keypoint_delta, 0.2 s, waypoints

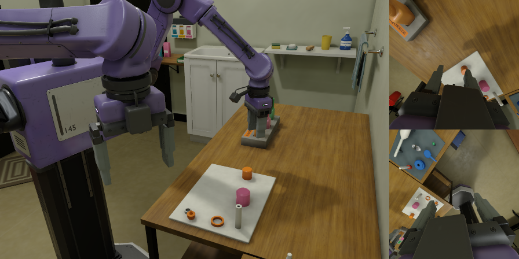R -101 266 433, 0 100 0, -89 0 -46, 94. L 188 447 928, 0 100 1, 28 1 -96, 52. Base. Camera 595, -1 43 90, 100 3 0

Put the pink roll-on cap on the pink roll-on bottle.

R500500500 L473509420500500498498501498 B500500500
